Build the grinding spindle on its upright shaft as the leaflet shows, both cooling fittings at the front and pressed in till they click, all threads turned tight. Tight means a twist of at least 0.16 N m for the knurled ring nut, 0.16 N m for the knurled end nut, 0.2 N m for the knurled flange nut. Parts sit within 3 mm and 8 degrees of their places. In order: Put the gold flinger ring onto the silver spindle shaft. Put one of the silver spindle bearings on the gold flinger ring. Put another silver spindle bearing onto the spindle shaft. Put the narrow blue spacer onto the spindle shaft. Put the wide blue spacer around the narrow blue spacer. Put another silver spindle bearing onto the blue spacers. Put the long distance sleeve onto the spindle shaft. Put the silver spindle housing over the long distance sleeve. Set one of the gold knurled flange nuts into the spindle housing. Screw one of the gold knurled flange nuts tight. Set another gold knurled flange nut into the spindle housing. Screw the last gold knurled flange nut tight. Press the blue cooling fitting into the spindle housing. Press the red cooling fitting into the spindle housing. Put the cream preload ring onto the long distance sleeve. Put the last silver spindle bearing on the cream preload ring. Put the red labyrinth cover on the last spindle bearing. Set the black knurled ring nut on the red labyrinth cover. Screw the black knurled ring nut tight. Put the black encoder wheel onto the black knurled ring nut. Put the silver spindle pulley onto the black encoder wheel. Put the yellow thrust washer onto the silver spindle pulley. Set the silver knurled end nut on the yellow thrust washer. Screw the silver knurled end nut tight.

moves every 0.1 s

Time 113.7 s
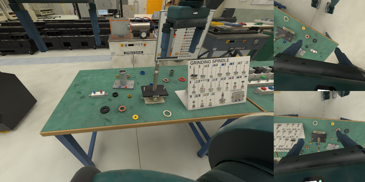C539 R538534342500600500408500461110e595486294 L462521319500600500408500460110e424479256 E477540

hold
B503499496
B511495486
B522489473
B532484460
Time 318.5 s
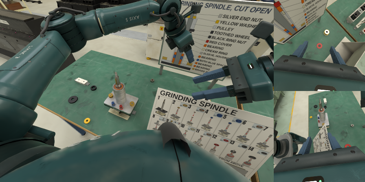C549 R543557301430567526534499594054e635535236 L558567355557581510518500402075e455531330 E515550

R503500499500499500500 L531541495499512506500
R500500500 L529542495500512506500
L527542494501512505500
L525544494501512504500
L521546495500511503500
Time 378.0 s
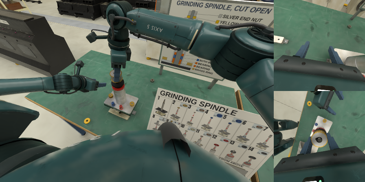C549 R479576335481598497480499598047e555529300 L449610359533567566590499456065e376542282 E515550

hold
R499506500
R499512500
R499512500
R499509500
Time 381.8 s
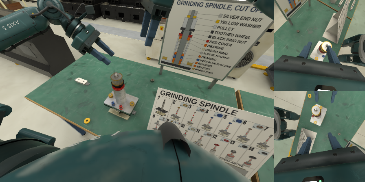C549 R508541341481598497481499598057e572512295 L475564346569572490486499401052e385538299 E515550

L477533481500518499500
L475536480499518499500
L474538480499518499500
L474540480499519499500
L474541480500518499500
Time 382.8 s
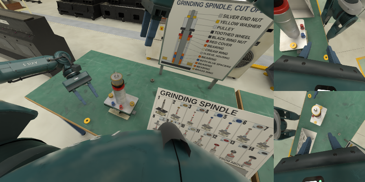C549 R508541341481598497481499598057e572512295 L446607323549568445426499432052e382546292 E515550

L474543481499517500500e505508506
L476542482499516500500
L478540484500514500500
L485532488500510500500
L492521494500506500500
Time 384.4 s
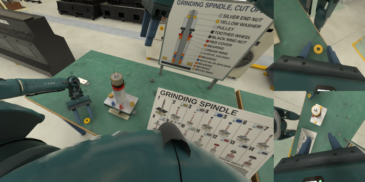C549 R508541341481598497481499598057e572512295 L433638313531566432410498457052e387556297 E515550

L500507500
hold
hold
L500500500500500500477
hold
hold
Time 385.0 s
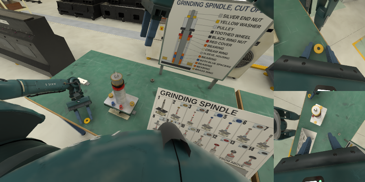C549 R508541341481598497481499598057e572512295 L433639313531567432410499457044e388557297 E515550

hold
L500500500500500500493
hold
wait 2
L501482500
L501464501
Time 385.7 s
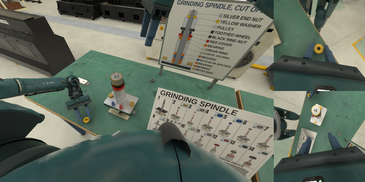C549 R508541341481598497481499598057e572512295 L433634313531567433410499457033e387555297 E515550

L505454503500498500500
L510452505499496500500
L516452508499494500500
L520453511500492500500
L522454513500492500500
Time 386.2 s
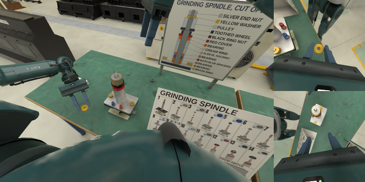C549 R508541341481598497481499598057e572512295 L441608318538568437415498448033e382547293 E515550

L524455515499492499500
L525457517499493499500e504492508
L526459518500493500500e507493512
L528461520500493500500e511495517
L530462521500494500500
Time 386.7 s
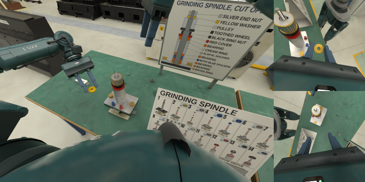C549 R508541341481598497481499598057e572512295 L455585328546567442423498437033e385543298 E515550

L531464523500495500500
L531466524500495499500
L532468523500495499500
L532471519500495500500
L526481511500496500500
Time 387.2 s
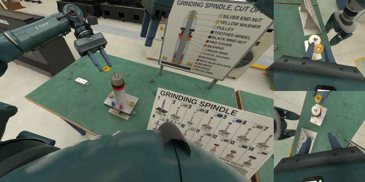C549 R508541341481598497481499598057e572512295 L473567339551567446428498430033e396541311 E515550

L518492504
L511497501
L505499500500499500500
hold
L500500500
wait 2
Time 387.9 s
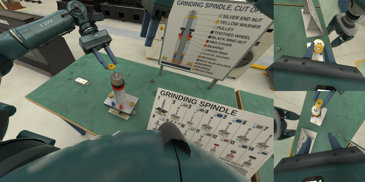C549 R508541341481598497481499598057e572512295 L477566340552567447430498429033e399541313 E515550

hold
L507500493500500499490
L512501487
L512501488501500500500e499498499
L509501491e500498500
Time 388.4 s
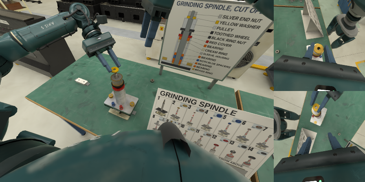C549 R508542341481598497481499598057e572512295 L481567336552567448430499429033e399541313 E515550

L505504495e500500500
L501507498e500503500
L500509500e499503499
L500511500e499503499
L500513500e499503499
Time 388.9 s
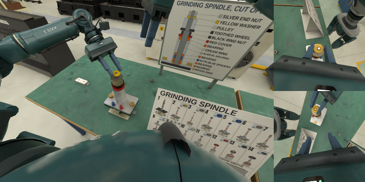C549 R508542341481598497481499598057e572512295 L482571334552567448430499429033e398542313 E515550

L500514500
L500509500
hold
hold
hold
L500501500500500500510
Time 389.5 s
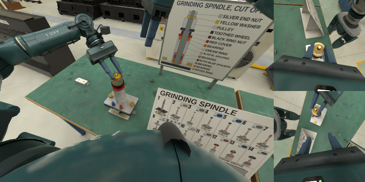C549 R508541341481598497481499598057e572512295 L482574334552567447430499429033e398543312 E515550

hold
hold
hold
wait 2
R511496492499504504500 L498489510500498500500
R523492483498508508500 L500479519500495501500
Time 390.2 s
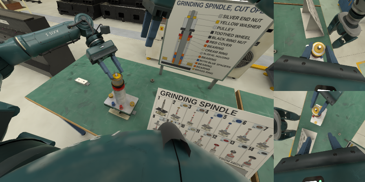C549 R510541340479598497483499599057e576513294 L482573336553567448431499428043e399543313 E515550

R532490478498509512500 L519479520501490501500
R534489477498509514500 L539484519502484502505
R535487476499509514500 L547487519502482502500
R534486476499508514500 L548488519501481502500
R533486477500508514500 L549489519501481502500e524488515
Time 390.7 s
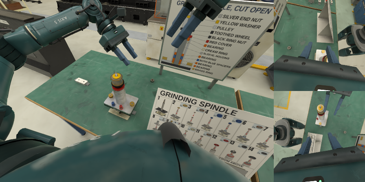C549 R528534327455589501500499600057e604520283 L500564347562570466453499412048e408539320 E515550

R531487479500509514500 L548490518501481502500
R528486482500510513500 L546491517501481503500
R525486485501511512500 L544494517501481503500
R521486489501512511500 L542497517501481503500
R517486491502512510500 L540498517501481503500
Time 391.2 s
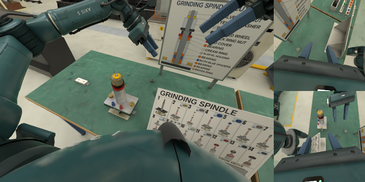C549 R542527318436575514521500598057e622527265 L525560356566575490486498401048e424532327 E515550

R514488494502511509500 L537500516501481503500
R512490495502510507500 L535503516501481503500
R507494497501506504500 L533505516500481503500
L532507515500481504500
L530509515500481504500
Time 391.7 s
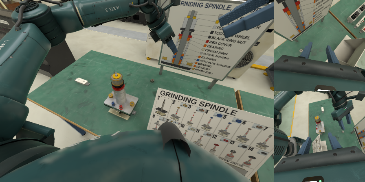C549 R547522316431568526534500594057e628529256 L544561365560579513522499402048e442525329 E515550

L528510515499481504500
L526512514499481503500
L523514514499482503500
L518517514499482503500
L514519514500481502500
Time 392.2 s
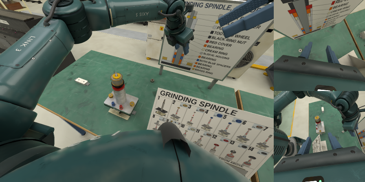C549 R547522316431568525534500594057e628528256 L558568373548583530554499416048e462522328 E515550

L509521514500481501500e525500494
L505524514500481501500
L500526514500481500500
L496529513501481499500
L491531514502482499500
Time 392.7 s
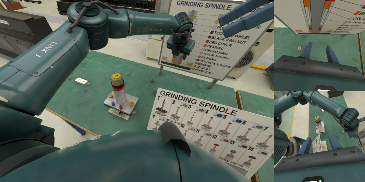C549 R547522316431568525534500594057e628528256 L560582380533583545580500440048e474525325 E515550

L486533514502482499500
L481536514503481499500
L477538514503482499500
L474539514504482498500
L472541514504482498500
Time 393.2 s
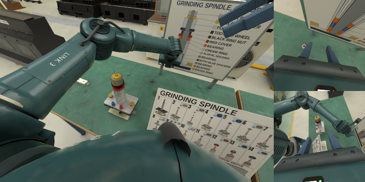C549 R547522316431568525534500594057e628528256 L549602388517579558596500472048e475534325 E515550

L472543513504482499500
L472543513505482500500
L473543512505483500500
L476542511504485500500
L484533508503490500500
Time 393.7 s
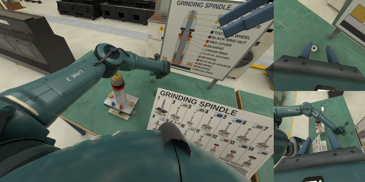C549 R547522316431568525534500594057e628528256 L534626395498574567600500503048e479550323 E515550

L491522504502495500500
R500500500 L496512501501497500500
L499506500
L499503500
hold
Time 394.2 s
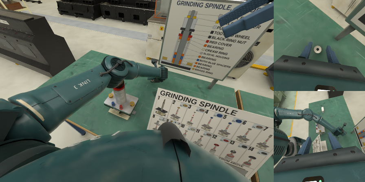C549 R547522316431568525534500594057e628528256 L531633396494573568600500509048e482556320 E515550

hold
hold
hold
L500507500
L499514500
L499515500
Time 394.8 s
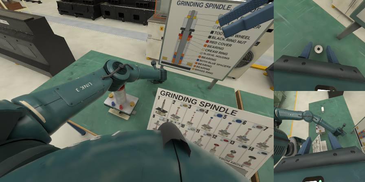C549 R547522316431568525534500594057e628528256 L531637396494573568600500509048e483559318 E515550

L500512500
L500507499
hold
L500500500
L500500500499500500477
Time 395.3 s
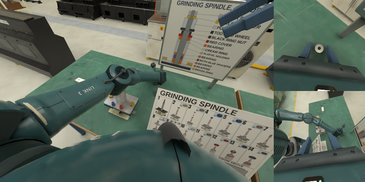C549 R547522316431568525534500594057e628528256 L531639396494573568600500509048e484562316 E515550

L500500500
L500500500500500500500
hold
L500500500
hold
L500500500500500500493
L500500500500500500504
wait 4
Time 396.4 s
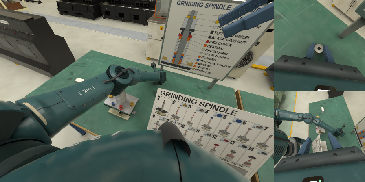C549 R547522316431568525534500594057e628528256 L531639396494573568600500509029e484562316 E515550

L501483500
L501464501
L502452504500504500500
L506450505500508500500
L508448507500512500500
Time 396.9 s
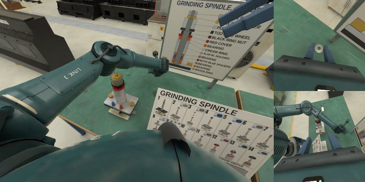C549 R547522316431568525534500594057e628529256 L533618398500573568600500500029e477547324 E515550

L510448508500515500500
L511448509500516500500
L511449508500516500500
L508450505500517500500
L504451501500518500500
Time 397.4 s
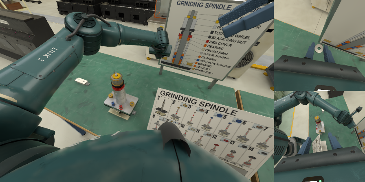C549 R547522316431568525534500594057e627529256 L538590401521573565595500469029e466530328 E515550

L498454496500518500500
L494456491500518500500
L489460486500518500500
L484463481499519500500
L479466476499519500500
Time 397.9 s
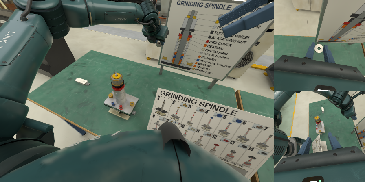C549 R547522316431568525534500594057e628529256 L532567394542573553579500438029e447519328 E515550

L475468473500518500500
L472472470500518500500
L469476468499518500500
L468480467499518500500
L468485468499518501500
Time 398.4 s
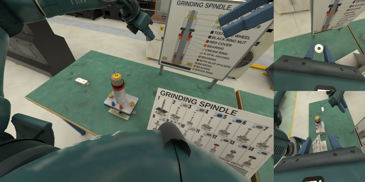C549 R547522316431568525534500594057e628529256 L516553377558573537553500416029e421516323 E515550

L468491468499518501500
L468495468499519500500
L467500469499519500500
L466505470499518501500
L465510470499518501500
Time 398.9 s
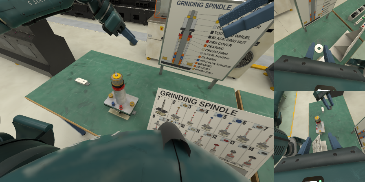C549 R547522316431568525534500594057e628529256 L498551360566573515521500402029e401523313 E515550

L465515470499519500500e473514479
L466518470499519500500e475512478
L466520470499518501500
L467521470499518501500
L471521471499517501500
